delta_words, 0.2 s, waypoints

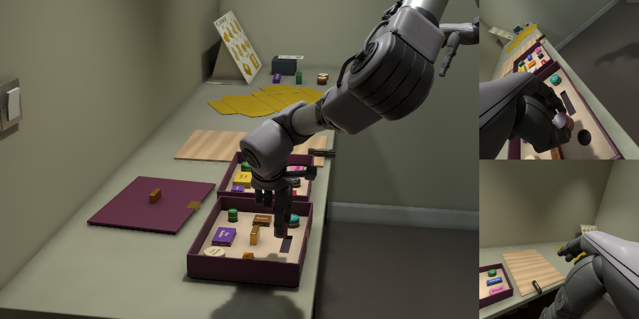R 482 342 1733, -56 82 6, -43 -36 83, 96, tips 15 -12 123, 26 105 124, 5 106 125, -16 106 122, -40 102 103. L 81 571 1228, 1 100 -1, -19 0 -98, 20, tips 15 -29 124, 22 -65 125, 5 -64 125, -12 -42 56, -28 -40 51. Base. Camera 676, 0 33 94, 100 0 0

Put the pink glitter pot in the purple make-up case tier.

R up 1 tipaway 0 L down 41 near 9 close 14t502489497i499508498m500504499r500500500l500501500 B499500500
